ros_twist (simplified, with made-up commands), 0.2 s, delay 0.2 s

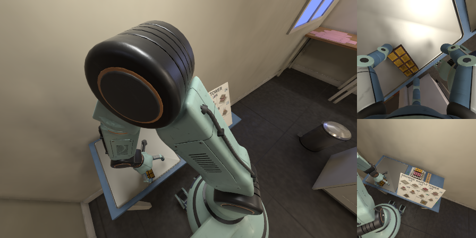R 255 173 55, -3 -23 -97, -92 -38 12, 111, tips 0 -63 147, 55 31 147, -55 32 146. Base. Camera 31 166 700, 48 -36 -80, -60 -80 0

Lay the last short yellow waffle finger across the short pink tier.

twist: {linear: {x: 0.001, y: 0.000, z: -0.040}, angular: {x: 0.00, y: 0.00, z: 0.00}}
gripper: {position: 0.111}
thumb: {thumb_x: 0.000, thumb_y: 0.000, thumb_z: 0.000}
index: {index_x: 0.000, index_y: 0.000, index_z: 0.000}
middle: {middle_x: 0.000, middle_y: 0.000, middle_z: 0.000}
cmd_vel: {linear: {x: 0.000, y: 0.000}, angular: {z: 0.00}}
